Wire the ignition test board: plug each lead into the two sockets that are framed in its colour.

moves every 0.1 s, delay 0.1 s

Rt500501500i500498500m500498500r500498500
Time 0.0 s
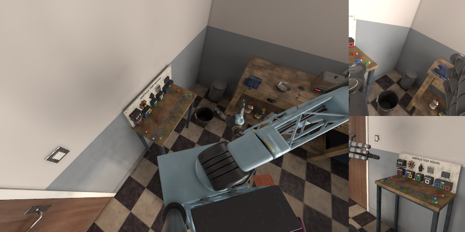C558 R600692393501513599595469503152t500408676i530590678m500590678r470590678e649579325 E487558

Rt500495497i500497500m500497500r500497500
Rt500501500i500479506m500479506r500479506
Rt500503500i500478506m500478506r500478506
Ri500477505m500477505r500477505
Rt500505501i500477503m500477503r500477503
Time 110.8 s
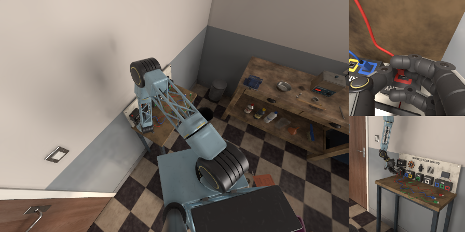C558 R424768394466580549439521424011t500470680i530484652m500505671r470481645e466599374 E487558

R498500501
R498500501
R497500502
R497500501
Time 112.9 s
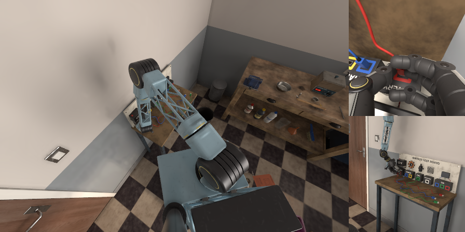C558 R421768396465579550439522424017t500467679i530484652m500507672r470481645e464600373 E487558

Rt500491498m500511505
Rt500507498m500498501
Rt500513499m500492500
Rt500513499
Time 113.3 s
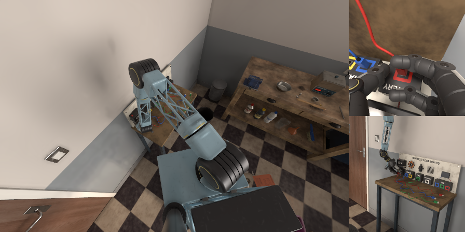C558 R421768396465579550439522424039t500457677i530484652m500520679r470481645e464600373 E487558

Rt500509499m500495500
Rt500506499m500497500
hold
Rt500503499
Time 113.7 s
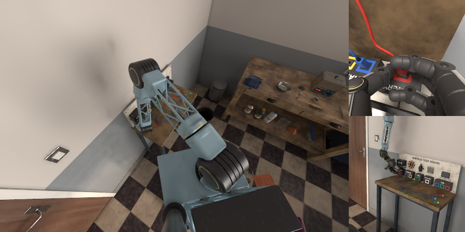C558 R421768396465579550439522424022t500467676i530484652m500513678r470481645e464600373 E487558

Rt500505499
Rt500506498
Rt500506498
hold
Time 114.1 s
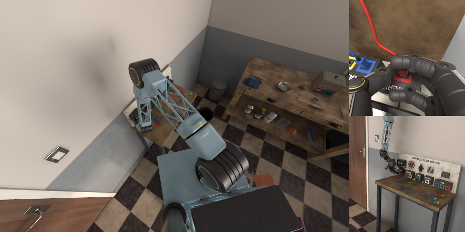C558 R421768396465579550439522424018t500471675i530484652m500512678r470481645e464600373 E487558

R501499499499500500500t500502499
R504499498498499501500t500500501
R508499498495496503500t500498501e518497513
R512500500491493505500t500496502e529495520
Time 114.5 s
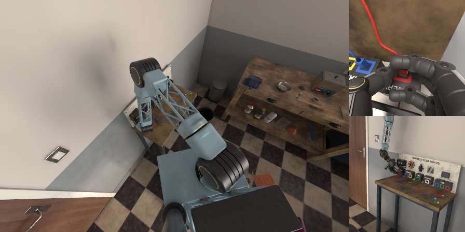C558 R422768395464580548440520423017t500472675i530484652m500513678r470481645e466599374 E487558

R514500502488491507500t500495501e537494524
R513500503488492506500t500498501e541497525
R510499503491493505500e541500524
R505499503495496503500t500501500e528501516
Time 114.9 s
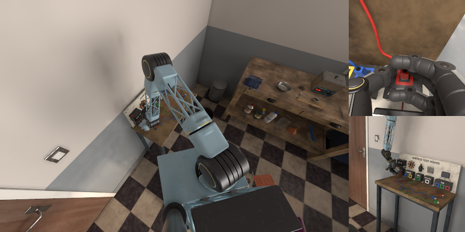C558 R426768395454583532447503415021t500468676i530484652m500513678r470481645e478597382 E487558

Re514501508
hold
hold
Rt500517500m500496499
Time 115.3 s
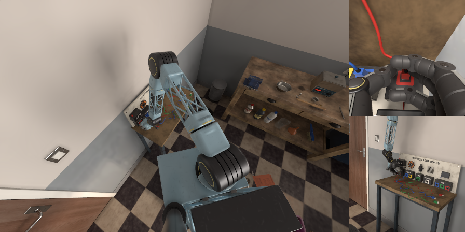C558 R427768396452583528450500414020t500469677i530484652m500513678r470481645e485598386 E487558

Rt500519500
Rt500516499
Rm500494498
Rt500507498m500493497
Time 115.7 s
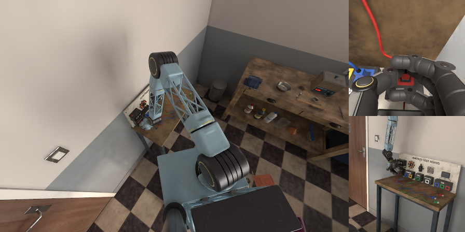C558 R427768396452583528450500414003t500484677i530484652m500511678r470481645e485598386 E487558

Rt500509498m500491496
Rt500511497m500490495
Rt500513496m500488494
Rt500514495m500486493
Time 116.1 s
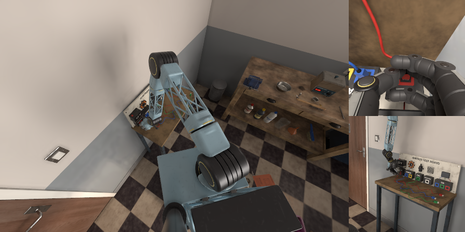C558 R427768396452583528450500414001t500486677i530484652m500511678r470481645e485598386 E487558

Rt500514494m500485492
hold
hold
R499500500
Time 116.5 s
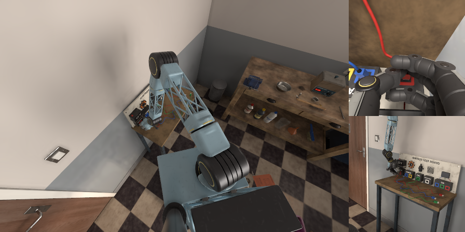C558 R427768396452583528449500414001t500488676i530484652m500512678r470481645e485598386 E487558

R497500501
R495500502
R494500503
R492500504t500498500m500493499
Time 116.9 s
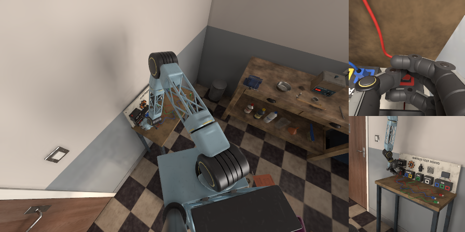C558 R427768396452583528449500414001t500488676i530484652m500512677r470481645e484598386 E487558

R490500505t500497499m500490498
R489499506t500497499m500487497
R487499507m500486496
R486499508t500503498m500487495
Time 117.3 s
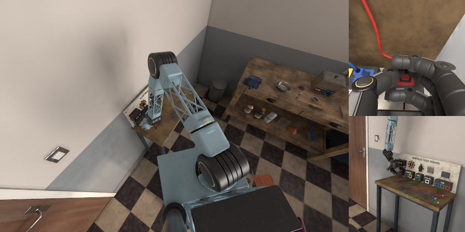C558 R426768396452583528449500414001t500483676i530484652m500508677r470481645e484598386 E487558

R485500510t500508499
R487500510
R485500511
R483501511
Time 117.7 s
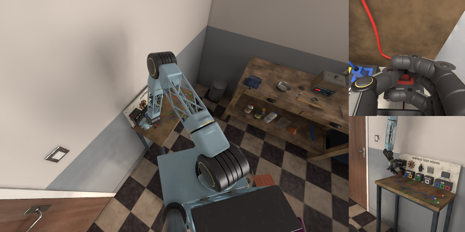C558 R425768397453584527449499414001t500484676i530484652m500509678r470481645e482598386 E487558

R481501512t500505500m500499498
R499502501500500500500t500507500
R499501501501499501500t500509500m500497497
Rt500510499m500494496
